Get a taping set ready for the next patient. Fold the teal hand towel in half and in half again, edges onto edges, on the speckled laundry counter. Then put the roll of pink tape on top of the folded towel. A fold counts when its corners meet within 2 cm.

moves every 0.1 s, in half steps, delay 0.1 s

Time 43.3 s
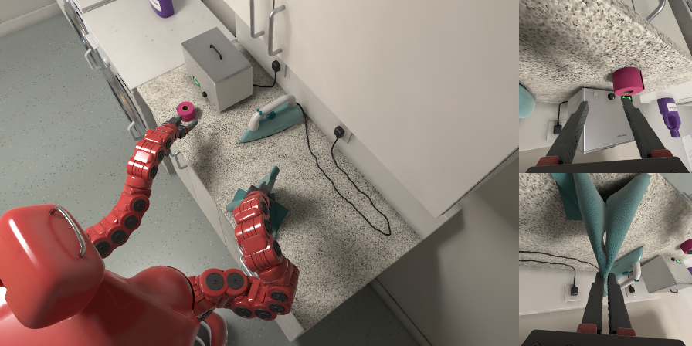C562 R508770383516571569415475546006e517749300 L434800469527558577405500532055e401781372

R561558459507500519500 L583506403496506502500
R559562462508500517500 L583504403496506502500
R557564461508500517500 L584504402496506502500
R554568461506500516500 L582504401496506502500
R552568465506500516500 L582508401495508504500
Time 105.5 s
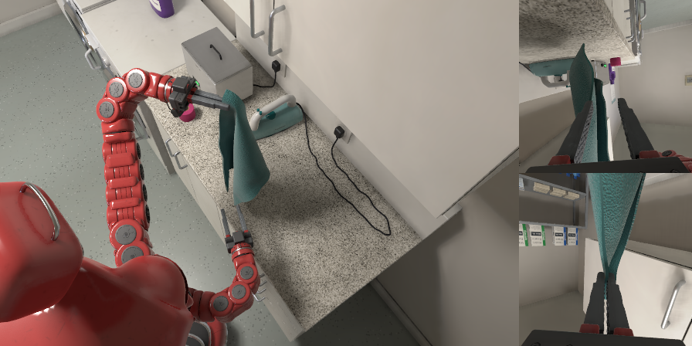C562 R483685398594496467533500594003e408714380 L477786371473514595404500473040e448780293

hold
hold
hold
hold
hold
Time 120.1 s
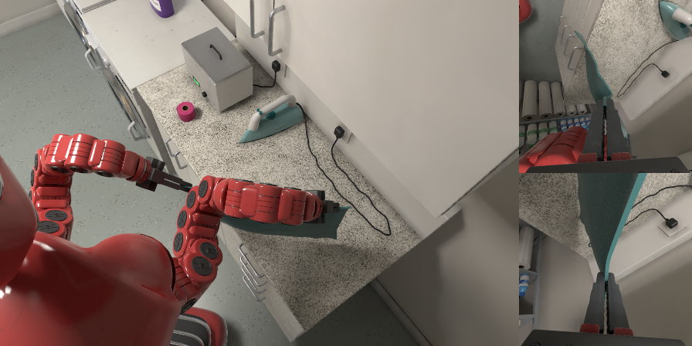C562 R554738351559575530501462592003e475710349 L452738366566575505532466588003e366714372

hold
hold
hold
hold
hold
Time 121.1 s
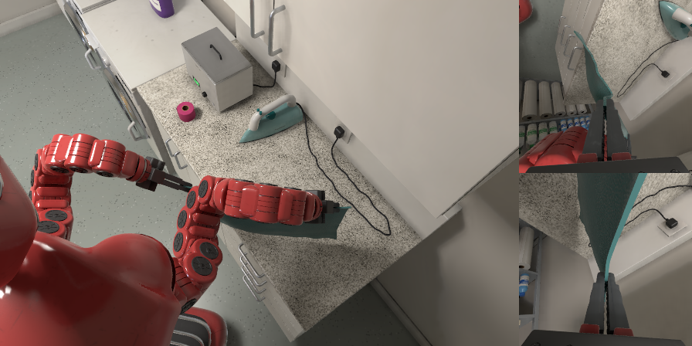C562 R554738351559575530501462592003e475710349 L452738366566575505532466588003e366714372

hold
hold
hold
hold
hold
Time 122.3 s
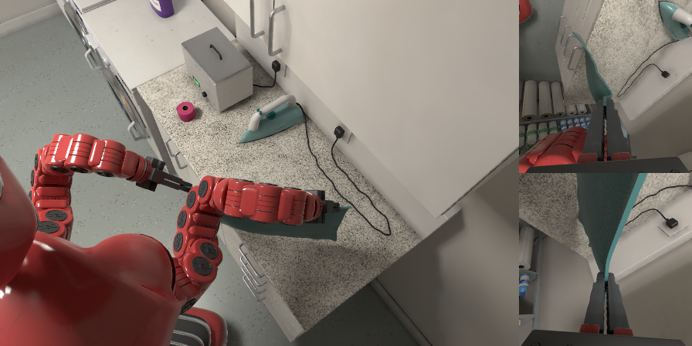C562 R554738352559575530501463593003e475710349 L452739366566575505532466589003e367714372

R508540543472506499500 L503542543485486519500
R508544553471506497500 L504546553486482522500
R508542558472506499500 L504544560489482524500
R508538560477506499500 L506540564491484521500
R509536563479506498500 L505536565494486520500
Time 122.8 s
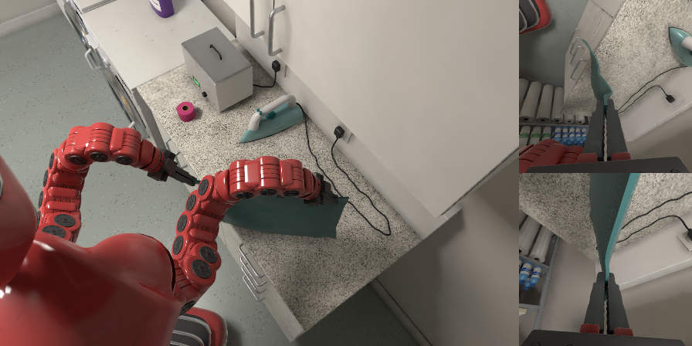C562 R556747362560579510505484599003e474720354 L453748377554584502526481595003e375718373

R509534563482504498500 L504534567498486518500
R508534565484504499500 L504534570499486516500
R508534565487504498500 L505536568502486516500
R509536563491504499500 L507540567503486514500
R509540563494504501500 L505542565503488514500
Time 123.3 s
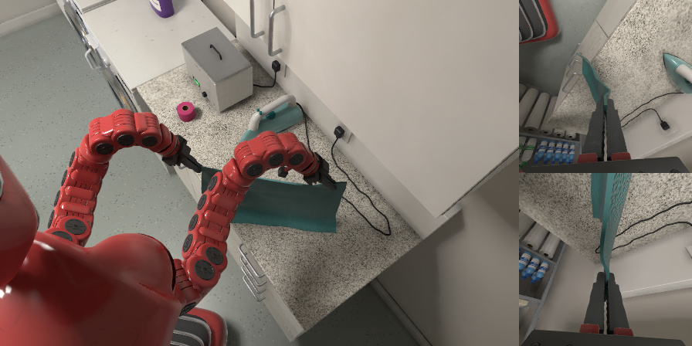C562 R558756378561579495510499600003e480725358 L455757393542591503519488598003e387719374

R510542562499502504500 L505544565503490514500
R508542560504502508500 L504546563500494514500
R507548559510500511500 L503550562500496514500
R506550557515500514500 L502552559500498514500
R505554554518500517500 L503556554502498516500e583490497
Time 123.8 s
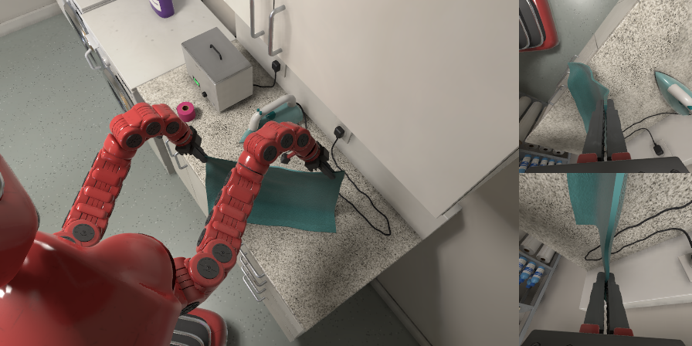C562 R561768393558581492512501599003e490724361 L457768408531595504514491599003e402721373

R506554549522500517500 L503558550505498518500e580490495
R504554548525498516500 L502556544510498518500e574490496
R501548539526498515500 L498548539512498518500
R501536532526498512500 L498538532513498516500
R500516519519498508500 L497522519511498509500
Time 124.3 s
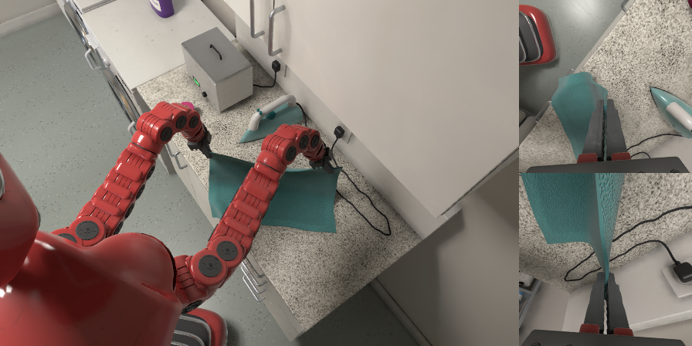C562 R562782404546588505512488598003e501723360 L458782419518598506514491599003e418719373

R499502509
R499496502504500501500 L494498501
hold
hold
R497496498503500499500
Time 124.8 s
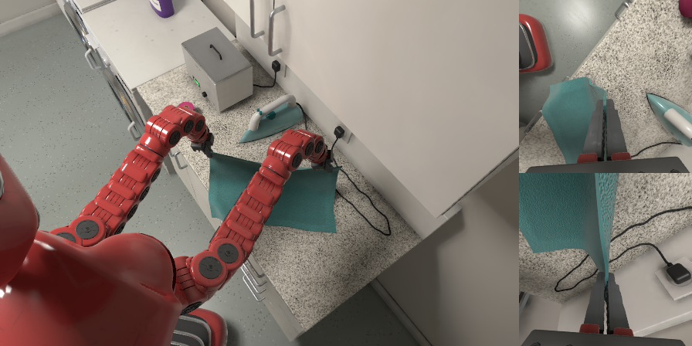C562 R562784407543589513513480597003e503725358 L458785422514598511514487598003e421720372

hold
L498498499
L497498501
R498496499
R498496499
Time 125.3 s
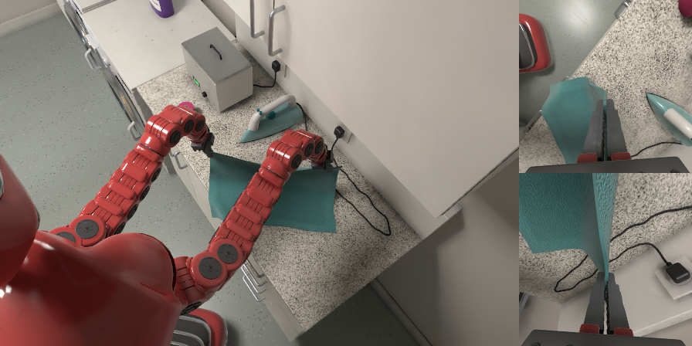C562 R562784407543589513512479597003e503726357 L458785422514598511514487598003e421719372

hold
hold
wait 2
L499496504
R498496499 L501496510
R500498500500500500500 L501498520498498499500
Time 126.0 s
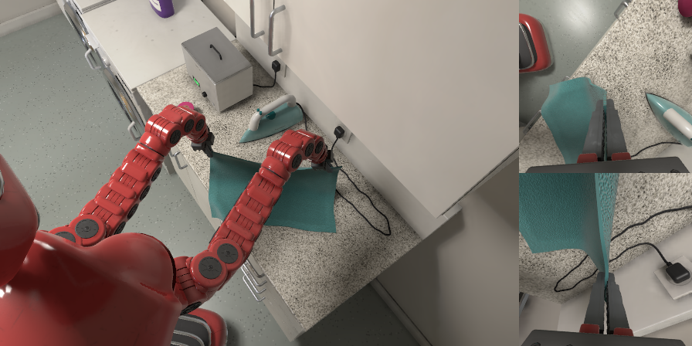C562 R563784407543589513512479597003e503726358 L458785423514598511514487598003e422719372

R500502500 L502504523
R498510499505498503500 L500510514506498502500
R496518495512496508500 L496520495514498507500e511530472
R494522484520494513500 L490524472523496513500e508560436
R490520475528492516500 L488520456531496515500e497574417
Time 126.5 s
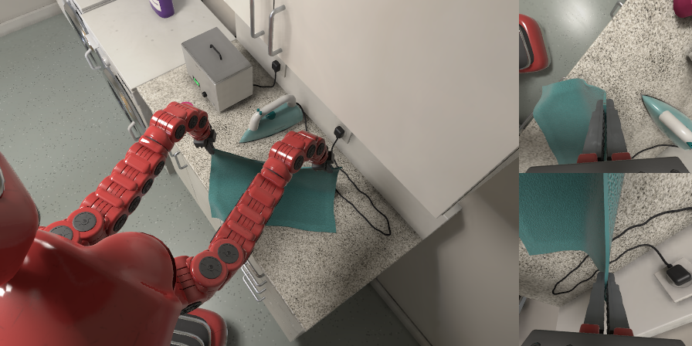C562 R563787407541590516512478597003e504727356 L459788426513598513513485598003e424717373

R491516463532492516500 L486516445535494516500e481580413
R489516452532492516500 L483514441536494514500e466574425
R490514446531490515500 L484516437535492516500e466570435
R489514445532488514500 L486518438536492514500e472564444
R488518442533488512500 L488522437536492511500
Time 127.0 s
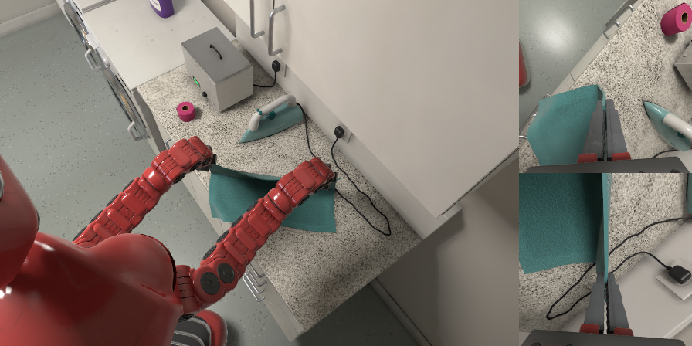C562 R561791399527588539510458590003e503740342 L456792415500592539513461591003e418734356

R487524439534490510500 L487524439533492508500
R490526438533494505500 L488528442532494502500
R490532443531498501500 L489530445531498496500
R490536446525500498500 L487536446528502494500
R491536451522502495500 L490538450523502494500
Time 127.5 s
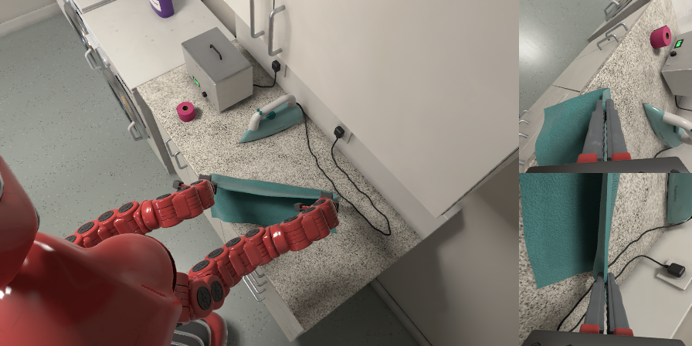C562 R559797385519577561508437577003e499753326 L454798401494578562511439578003e411748344

R491534458518500498500 L492536457518502495500
R495526468514500497500 L493530467514500497500
R497516479508500498500 L496516481
R498504492
L496500499501500498500
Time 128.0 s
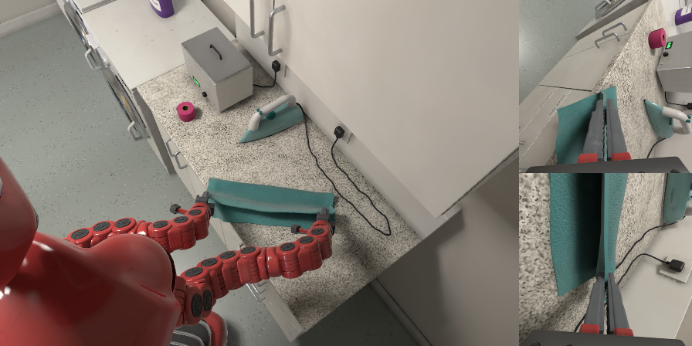C562 R558805377521568571506427568003e495762318 L453805392497569572510428569003e406758337

hold
hold
hold
hold
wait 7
R499502494 L498504492503500499500
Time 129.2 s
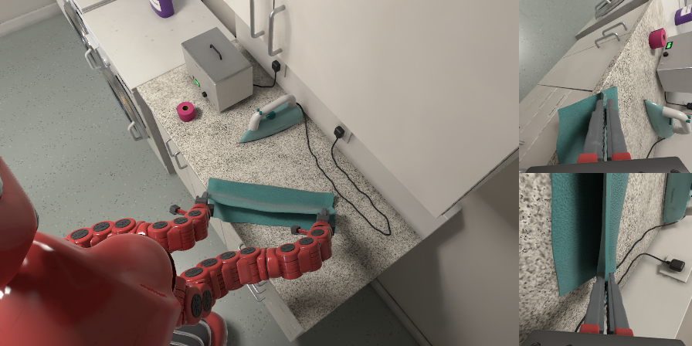C562 R558805377521568571506427568003e495762317 L453806392498569572509428569003e405758337

R499510490 L498510484
R500518486 L500518478504500501500
R500522481503498499500 L500522474506500499500
R500526478 L503526471504498498500
R500526478 L503524471
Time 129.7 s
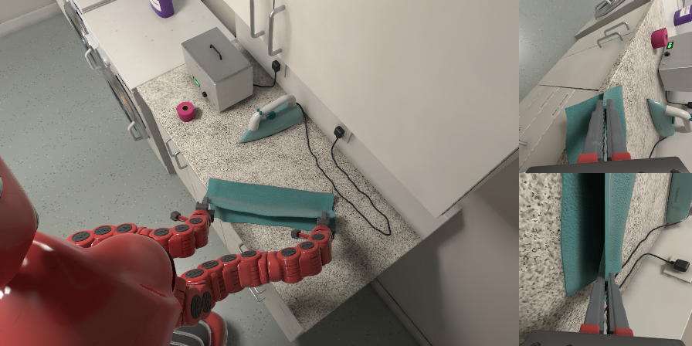C562 R558809374521567571506426568003e495764316 L453810388498567574509426567003e405761334

R500522481503500499500 L501522472501498498500
R502520482503500499500 L500522474
R501518484503498499500 L501520477501498498500
R500516488 L502518479
R499510490 L500510486
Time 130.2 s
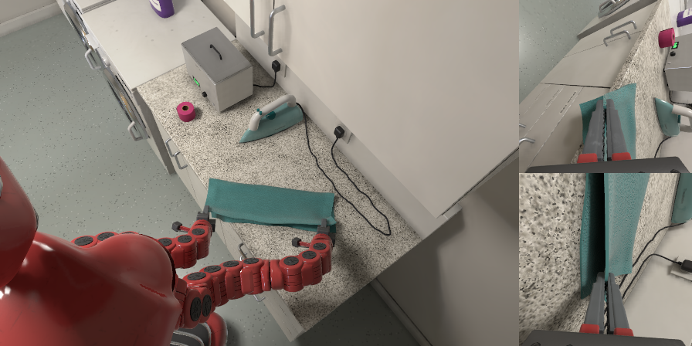C562 R559815370520566572505426567003e496767311 L454816383498567574508426567003e406764329

hold
hold
hold
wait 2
R500496500
R499496502
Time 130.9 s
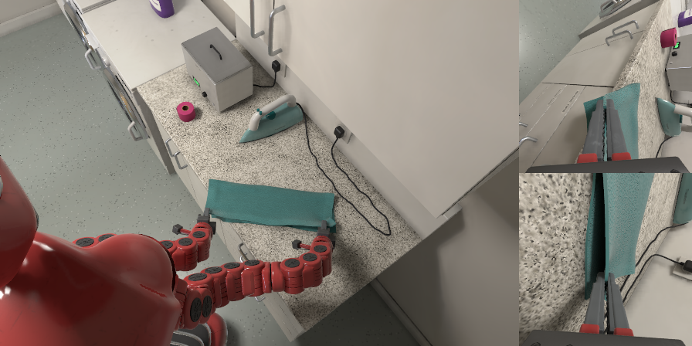C562 R559816369520566572505426567003e496768310 L454817381497567574507426567003e407765328

hold
hold
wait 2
R499494497500500500524 L498496499501500498527
R498492496 L498492499
R498490496 L497492501
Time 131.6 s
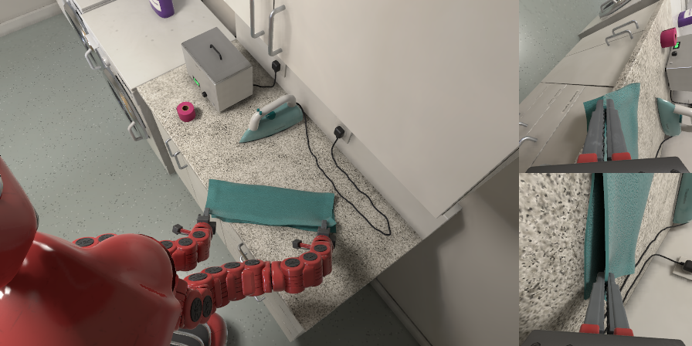C562 R559816370520566572505426567009e497767310 L454816381498567574507426567003e407765328

R496488495 L496490499
R494482487 L487488494
R491474477e492492502 L477482487
R488462468 L457478486
R486450462 L434474490e444490523
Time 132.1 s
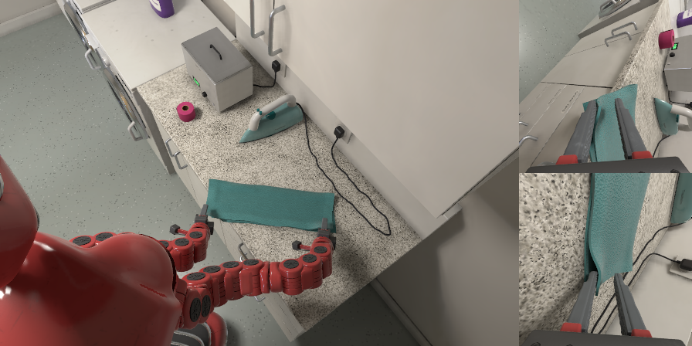C562 R558812367520566572505426567027e496767310 L452814380498567575507426567030e404765329

R487438458 L414468496
R489432459 L405466502
R490450472 L428478503
L465488503
hold
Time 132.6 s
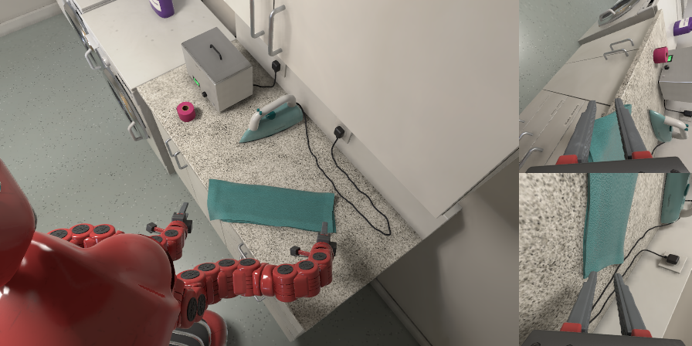C562 R556800359520566572505426567027e493763309 L435808380499567575507426566030e388762334

hold
R499496497
hold
hold
L495498497
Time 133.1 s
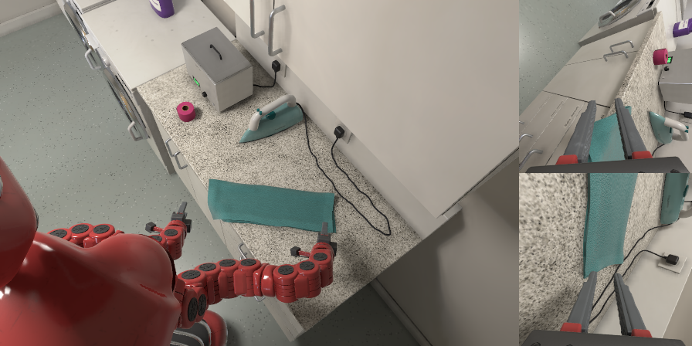C562 R556800359520566572505426567027e494763309 L435808380498566575507426566030e388762334

R499496497
L496500499
hold
L496498499
hold
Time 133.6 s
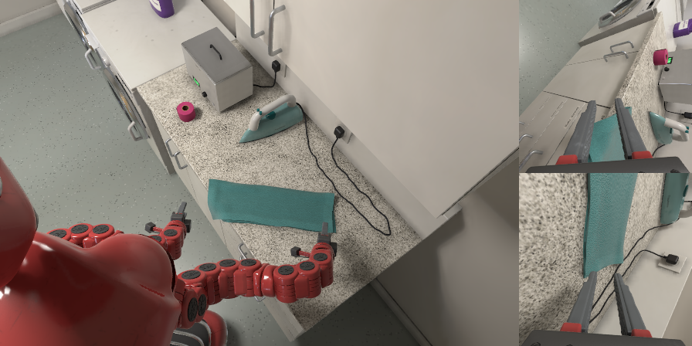C562 R556800359520566572505426567027e494763309 L435808380498566575507426566030e387762334

hold
hold
R504488491 L501488498504506498504
R511478479 L504476501511512495511
R522466462 L508460503517520492500
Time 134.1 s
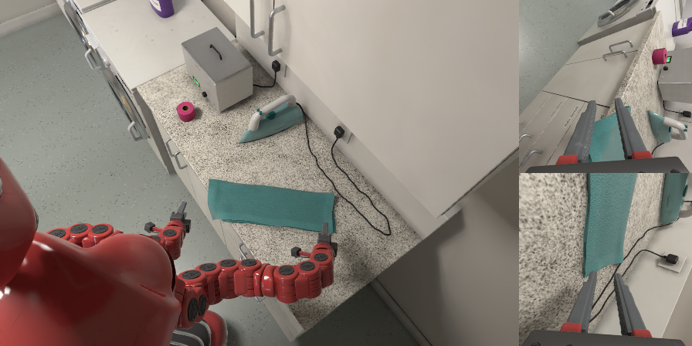C562 R557799358520566572505426567027e494762309 L435807380500565576508425565032e387762334

R530456450 L512448503521526490508e455494504
R537452440 L518442502523530487500e445498500
R540452435 L517442504524532485506e438504495
R545452431 L515440503524532485500e435506493
R548452426 L515438503526532486507e434508490
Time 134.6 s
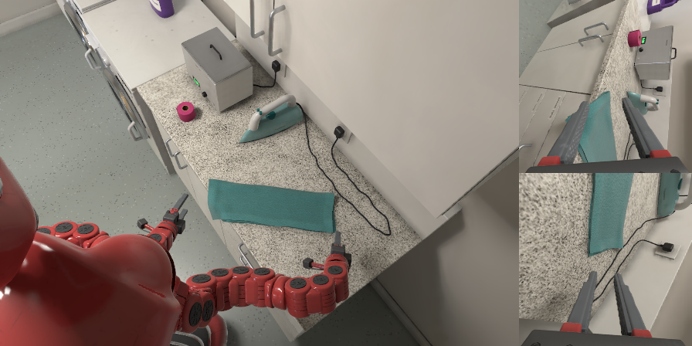C562 R565790346520566572505426567027e503758302 L438795381522551583513414550053e377761334

R550454423 L512440503526530486500e436510489
R554452418 L515438503526532486507e435512486
R559450414 L516436501524532485500e436512484
R558452411 L515438503526532486506e437512483
R561450406 L513440502526532486500e439506487
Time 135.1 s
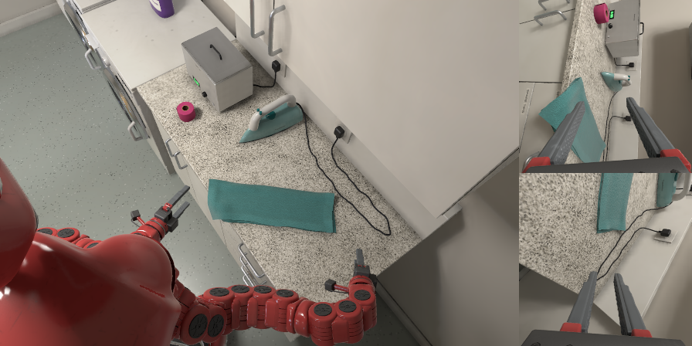C562 R578780328520566572505426567027e516749286 L442782382547531583513405529073e362763332

R561454406 L513442502525530488506e444500490
R561456406 L512442500523530487500e451506487
R558458411 L512446500520528487500e460514481
R540470435 L506464502515520491500
R516484468 L500480500
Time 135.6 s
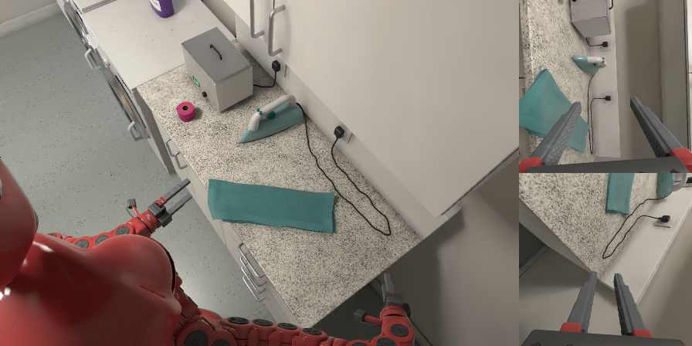C562 R592770308519566572505426567027e529734261 L445769382566512574508401509079e351765328

hold
hold
hold
L498498499
hold
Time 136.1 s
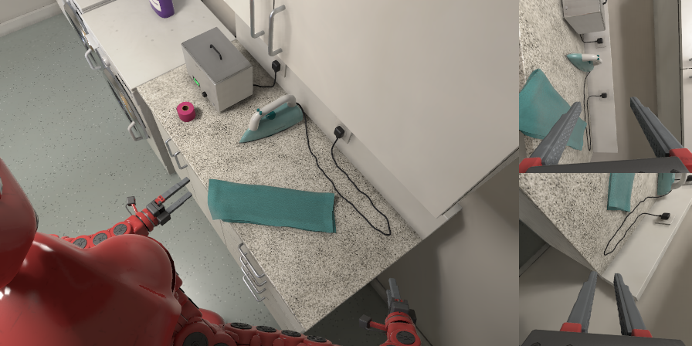C562 R594769306520566572505426567027e531730257 L445768382568510572507400507079e349766327

R497498498 L499498497
R498500499 L499498497
hold
hold
hold
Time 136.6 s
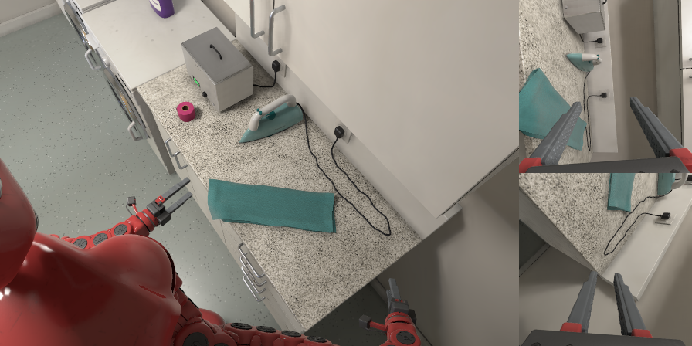C562 R594770306520566572505426567027e531730257 L446768382568510572507400507079e349766327

hold
R496502499 L498502499
R496512499e500512500 L498512499e503516499
R496524499e501524498 L499524497e503528499
R498534499e501536498 L499536497e503540499
R499544497e501546498 L498546499e501548498
R499556497e501552498 L497556498e499556497
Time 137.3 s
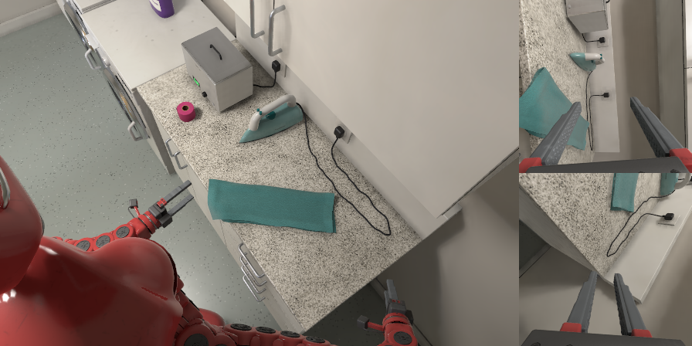C562 R594775306520566572505426567027e531734257 L446774382568510572507400507079e350770327

R497556498e500554500 L497556498e499556497
R497550498e500552500 L497550498e500550500
R497544498e502548501 L498546499e502548501
R498540499e503544499 L498544499e501546503
R497546501e502548501 L498548499e500550500
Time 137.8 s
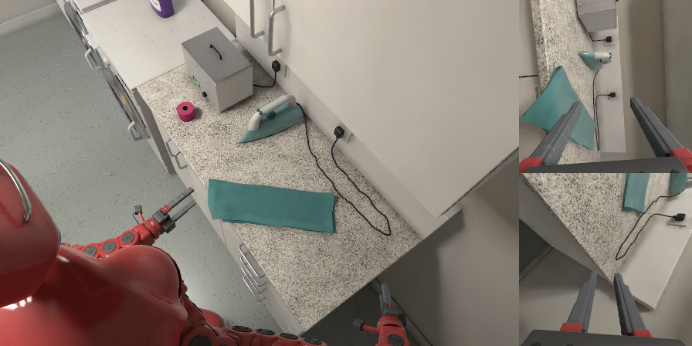C562 R594788306520566572505426567027e531746257 L446786382568510572507400507079e350782327

R498546499e500548500 L497546498e500548500
R497544498e500548500 L497544498e500546500
R497540498e501544498 L497542498e501544503
R497542498e500546500 L498544499e501546503
R498546499e503548499 L498548499e502550501
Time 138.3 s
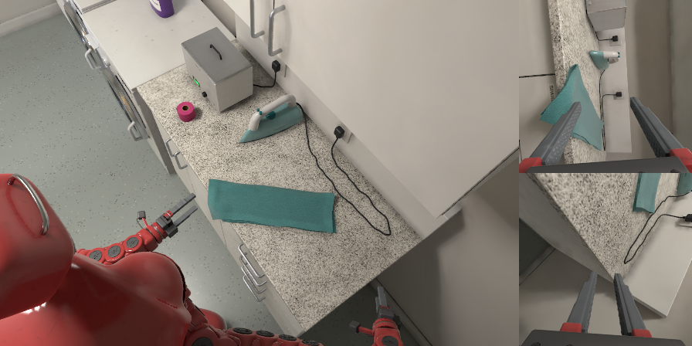C562 R594799306520566572505426567027e531757257 L446797382568510572507400507079e350793327

R498548499e503548499 L498548499e500550500
R498544499e502546501 L497544498e500548500
R497542498e500546500 L497544498e500546500
R497540498e500544500 L498542499e500546500
R497544501e500546500 L498546499e502548501
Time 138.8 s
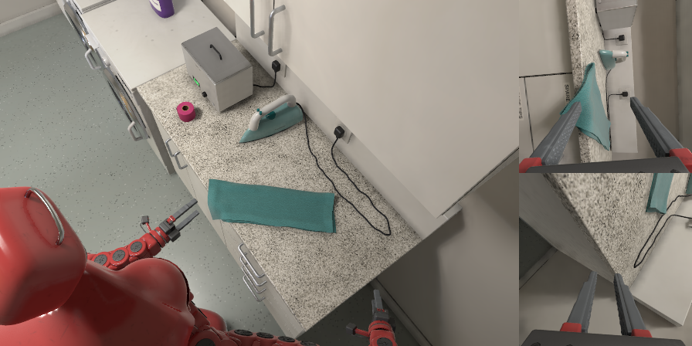C562 R594810306520566572505426567027e531768257 L446808382568510572507400507079e350804327

R498544499e503546499 L498544499e501546503
R498544499e501546498 L498544499e499546502
R497544498e501548498 L498544499e502548501
R497542498e500546500 L497542498e502546501
R498534496e503542499 L497534498e501540503
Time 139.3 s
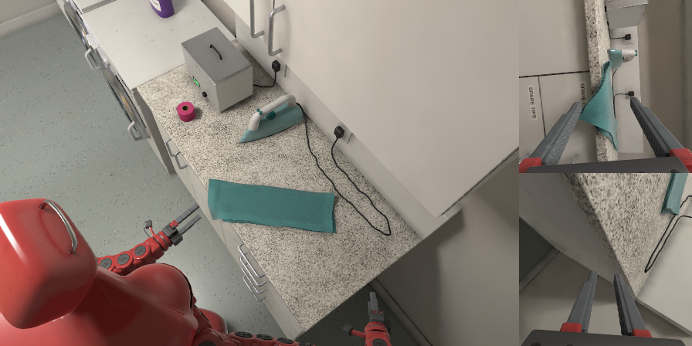C562 R594821306520566572505426567027e531779257 L446819382568510572507400507079e350815327

R498522499e503530499 L498524499e499528504
hold
hold
hold
hold
hold
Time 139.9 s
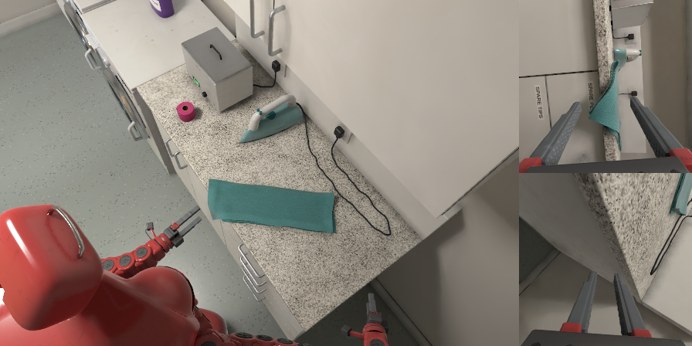C562 R594825306520566572505426567027e531785257 L446823382568510572507400507079e350821327

L511496512
L526494526
L537492541
L541490546498498499500
L535490542
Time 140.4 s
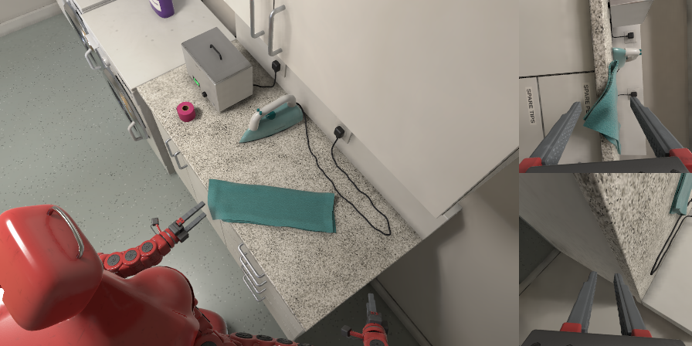C562 R594825306520566572505426567027e531785257 L451822387569510572507400507079e354821331

L530486531
L519490522
L510494514
L503496507
hold
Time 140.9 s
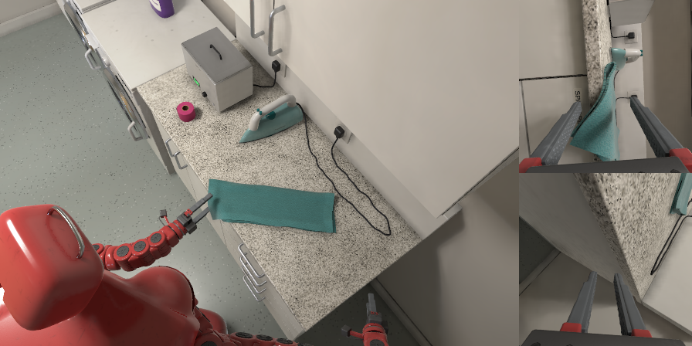C562 R594825306520566572505426567027e531785257 L457821394568510573506401508079e361819337

hold
L498498499500500500460
L498498499500500500460
L498498499500500500460
L498498499500500500460
L498498499500500500460
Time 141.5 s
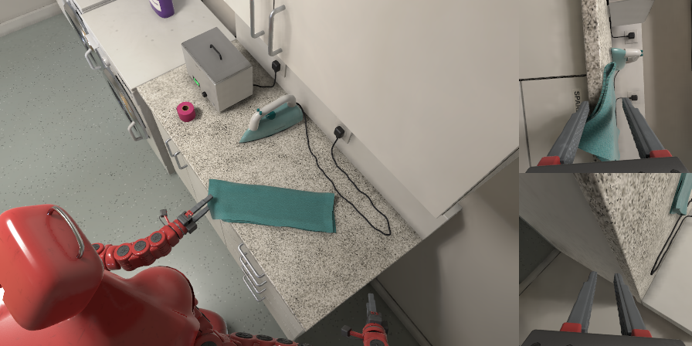C562 R594825306520566572505426567027e531785257 L457821394568510573507401508047e361819338

L498498499500500500468
hold
hold
L497498498
L496490499
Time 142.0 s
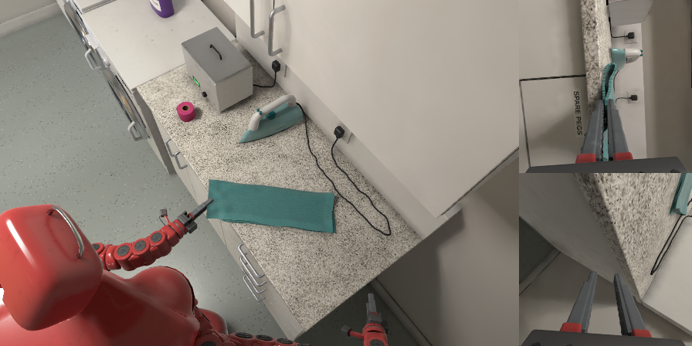C562 R594825306520566572505426567027e531785257 L457820394568510573507401508005e361819338

L492480502501502503500
L486464507501502506500e487470516
L478452515502502508500e482464517
L471444526503504509500e477462521
L461446541504504512500e469460522
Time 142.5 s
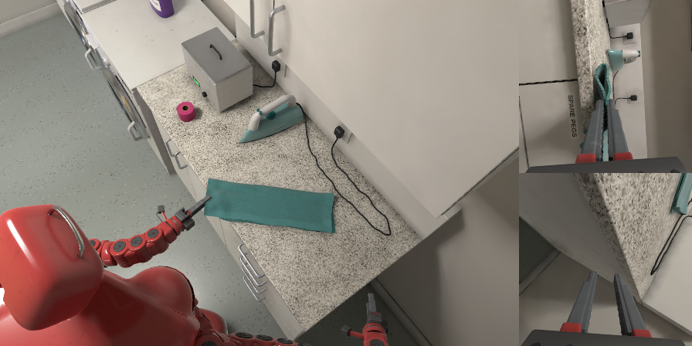C562 R594825306520566572505426567027e531786257 L455815395568513572510401508005e359814341

L454448556506504513500e465460527
L452448566506504513500e466460533
L450458577506504516500e468462539
L448464586506504516500e473468542
L449476589506504516500e478470545
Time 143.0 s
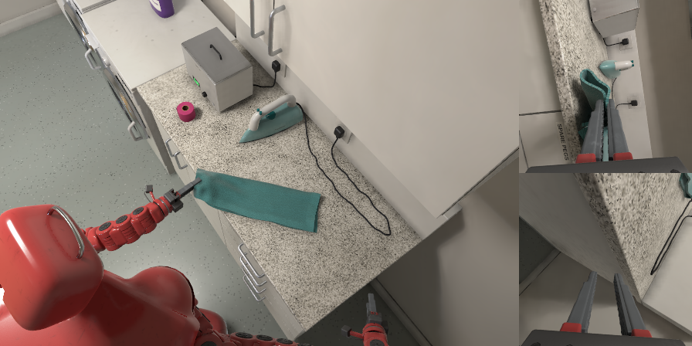C562 R594825306520566572505426567027e531785257 L446804409569518570521402504005e352804348

L452478591506504516500e485474545
L452484591506502516500e491480542
L453484594508502517500e501494542
L450492594507500519500e513508542
L453498589507502519500e519514544
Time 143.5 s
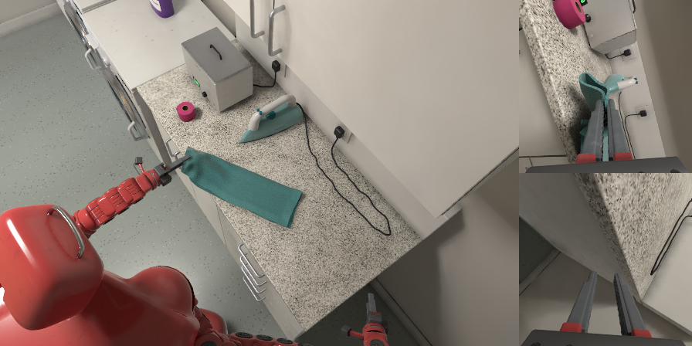C562 R594825306520566572505426567027e531785257 L435799430568524569534406499005e348798358

L458504582505502518500
L459506574503502517500
L465506561503500514500
L469508547502500511500
L482504527502500508500
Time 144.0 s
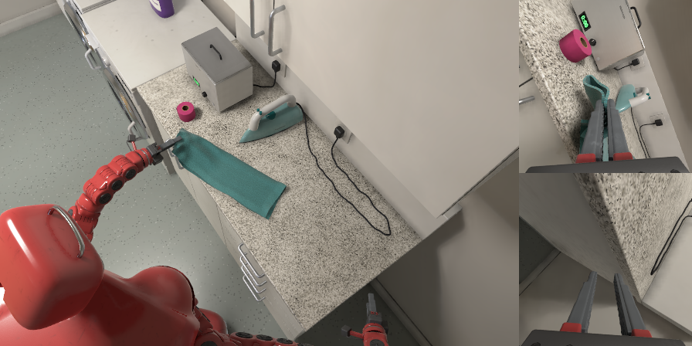C562 R594825306520566572505426567027e531786257 L425800450567530568545411495005e350799367

hold
hold
hold
hold
hold
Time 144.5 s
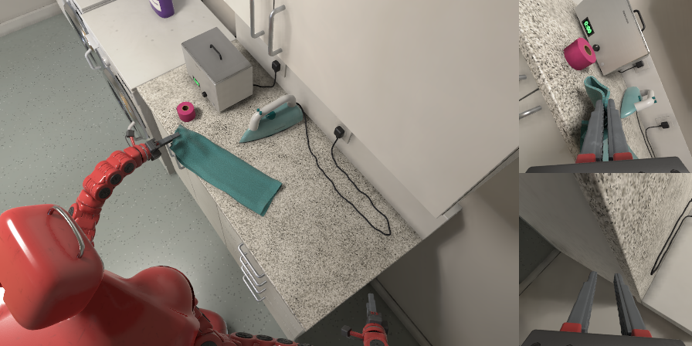C562 R594825306520566572505426567027e531786257 L423800453566531569548412494005e351798369

hold
L501492496503504507500
L504486493506510513500
L508478491510516521500
L512472489513520528500
L515466488517522533500
